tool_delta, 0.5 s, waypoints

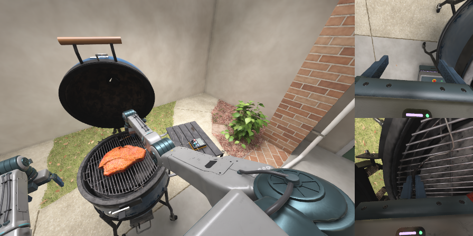R -331 617 647, -17 96 20, 40 26 -88, 6. L -648 637 265, 0 100 0, 83 0 56, 110. Camera 656, 0 58 81, 100 0 0

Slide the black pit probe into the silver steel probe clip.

R460510501500501500494 L500500500500500500500
